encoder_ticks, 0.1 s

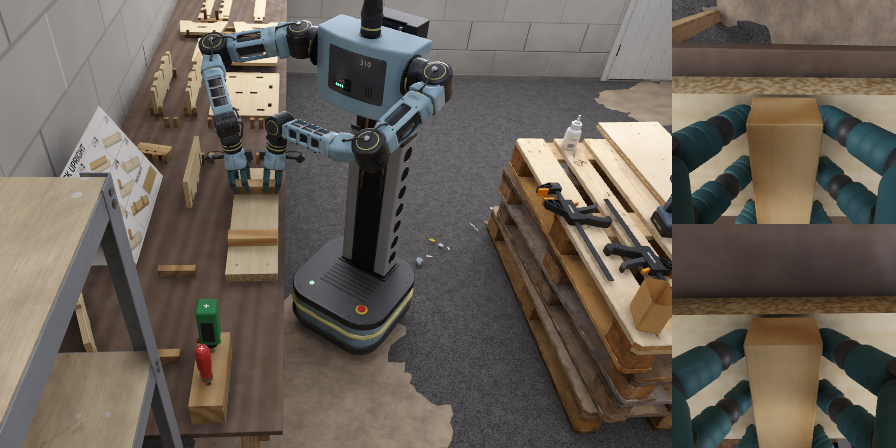R joints 74 59 -98 109 -97 70 12, 400 -214 56, -9 12 -99, -78 -62 -1, 33, tips 19 -25 130, 19 24 131, -19 25 131, -19 -24 130. L joints 64 -5 -93 86 -121 81 132, 344 -144 56, 9 -12 -99, 78 63 0, 33, tips 19 25 130, 19 -24 130, -19 -24 130, -19 25 131. Torso joints 731. Base. Camera 1425 795 1105, -65 -41 -65, -57 82 5
2889,2718,936,3294,946,2850,2188,33,19,-25,130,19,24,131,-19,25,131,-19,-24,130,2776,1993,985,3028,667,2969,3547,33,19,25,130,19,-24,130,-19,-24,130,-19,25,131,731,0,0,2048

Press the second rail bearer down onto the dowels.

2884,2712,925,3300,918,2844,2209,18,19,5,117,19,-17,107,-19,-17,108,-19,16,109,2764,1994,973,3018,654,2948,3544,18,19,-4,118,19,16,108,-19,17,107,-19,-17,108,728,0,0,2048
